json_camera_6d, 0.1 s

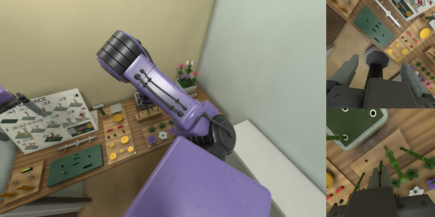R -104 -6 789, 0 54 84, 100 4 -2, 6. L -443 49 374, 0 61 79, 57 -65 50, 94. Base. Head -55 52. Camera 730, 0 -61 -79
{"right": {"position": [-0.104, -0.006, 0.789], "rotation": [0.043, -0.839, 0.542, 0.999, 0.036, -0.023], "gripper": 0.006}, "left": {"position": [-0.443, 0.049, 0.374], "rotation": [-0.818, -0.454, 0.352, 0.575, -0.647, 0.501], "gripper": 0.094}, "base": [0.000, 0.000, 0.000], "head": [-0.958, 0.911]}

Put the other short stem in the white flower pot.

{"right": {"position": [-0.104, -0.009, 0.787], "rotation": [0.042, -0.840, 0.542, 0.999, 0.036, -0.023], "gripper": 0.000}, "left": {"position": [-0.443, 0.049, 0.374], "rotation": [-0.818, -0.454, 0.352, 0.575, -0.647, 0.501], "gripper": 0.094}, "base": [0.000, 0.000, 0.000], "head": [-0.956, 0.911]}
